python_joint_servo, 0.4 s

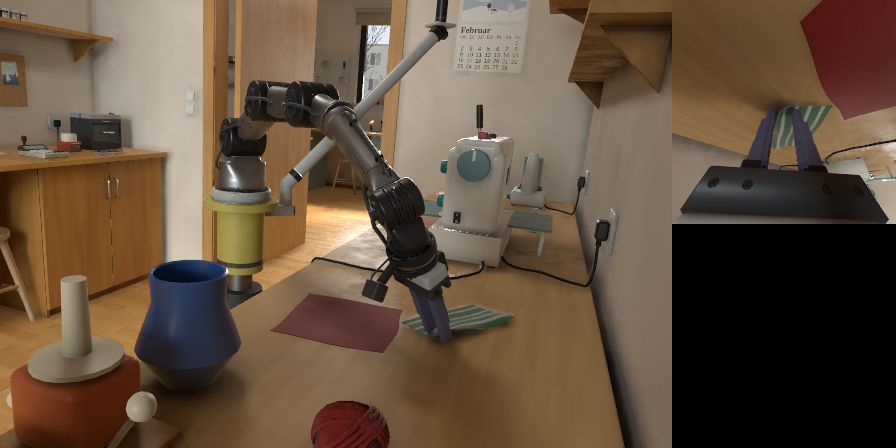R joints -7 63 19 38 31 71 -108, 573 185 18, -17 48 -86, -97 -22 7, 24. Camera 1186 -254 341, -90 38 -22, 37 92 6
arm.servo_j([-0.117, 1.096, 0.331, 0.659, 0.547, 1.239, -1.887])
arm.gripper.move(0.024)

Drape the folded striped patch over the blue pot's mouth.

arm.servo_j([-0.119, 1.101, 0.327, 0.653, 0.543, 1.235, -1.885])
arm.gripper.move(0.007)
